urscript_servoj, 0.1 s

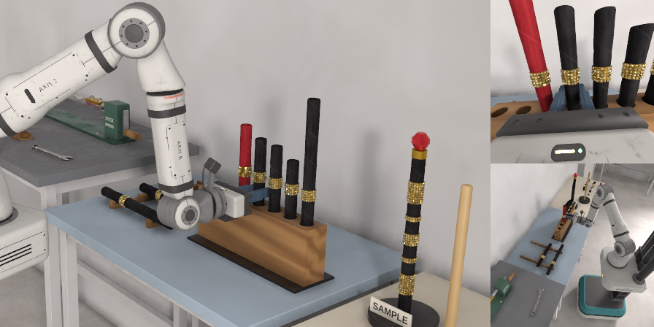R joints 58 50 123 -41 -85 4, 489 -418 161, 95 -30 0, -30 -95 0, 24. Torso joints 488. Camera -929 -1235 720, 82 50 -29, 53 -85 3
servoj([1.0167, 0.8797, 2.1472, -0.7116, -1.4846, 0.0725])
rq_move(198)
set_torso([0.488])

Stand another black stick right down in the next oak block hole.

servoj([1.0162, 0.8835, 2.1430, -0.7112, -1.4850, 0.0725])
rq_move(168)
